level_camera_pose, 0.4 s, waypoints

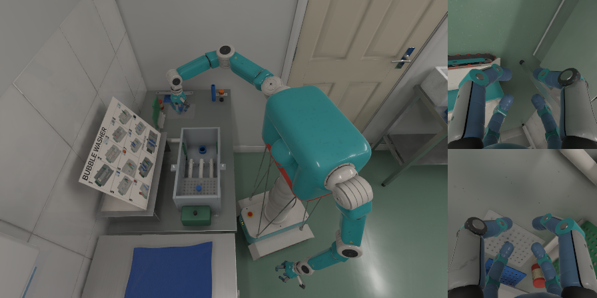R -262 951 985, 0 100 -3, -98 1 18, 38, tips 0 -26 123, 26 0 123, 0 26 124, -26 0 123. L 306 1469 211, -48 88 -1, -28 -16 -95, 40, tips 0 27 123, 26 0 123, 0 -26 123, -26 0 123. Base. Camera 1883, -1 81 59, 100 1 0
R435738496500600497402501518038t500500500i500500500m500500500r500500500 L577867303452588499472484405040t500500500i500500500m500500500r500500500 B500500500

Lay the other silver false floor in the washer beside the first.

R428751520500600498422501562038t500500499 L576867303452588499472484405039t500500499
